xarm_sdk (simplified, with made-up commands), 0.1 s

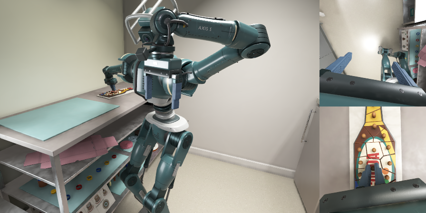R -126 -810 913, -36 -18 -92, -45 89 0, 11. L 318 375 1180, 0 0 -100, 0 -100 0, 110. Base. Camera 664 765 1335, -62 -71 -32, -76 65 3
right.set_servo_cartesian([-126.0, -810.0, 913.5, -180.0, -23.5, -153.1])
right.set_gripper_position(86)
left.set_servo_cartesian([318.0, 375.0, 1179.6, -180.0, -0.1, 0.1])
left.set_gripper_position(850)
base.move(0.0, 0.0, 0.0)

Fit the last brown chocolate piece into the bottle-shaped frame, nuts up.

right.set_servo_cartesian([-126.0, -810.0, 910.5, -180.0, -23.5, -153.1])
right.set_gripper_position(72)
left.set_servo_cartesian([318.1, 375.1, 1179.6, -180.0, -0.1, 0.1])
base.move(-0.2, -0.1, 0.0)
